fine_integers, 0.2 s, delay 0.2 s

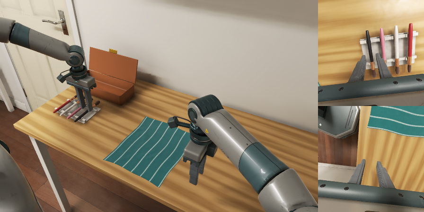R 535 -180 113, 0 0 -100, 96 26 0, 36. L 513 447 47, 0 0 -100, -28 96 0, 32. Base. Camera 105 -460 778, 55 57 -61, 72 -70 -1
53547,-18015,11318,19054,24959,27,3611,51338,44679,4735,4492,-31056,31,3211,0,0,0

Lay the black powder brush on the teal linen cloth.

53524,-18035,11326,19055,24962,30,3611,51369,44632,2855,4508,-31089,51,3211,2,7,2
